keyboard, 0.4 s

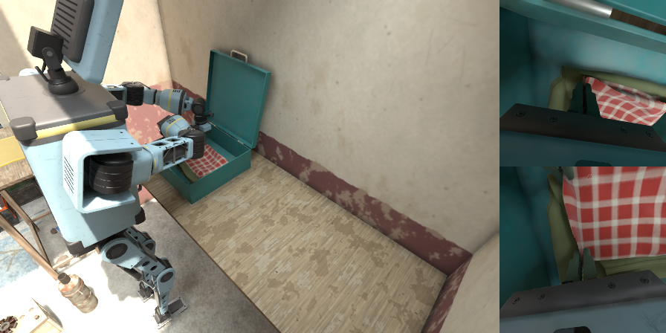R -327 870 1076, 17 96 22, 71 4 -71, 5. L -233 867 1169, 3 100 -8, 69 -8 -72, 4. Base. Camera 924, 1 66 75, 100 -2 0

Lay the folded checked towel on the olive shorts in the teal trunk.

R> a2 f3 w2 z2 L> a1 f5 w2 i1 x4
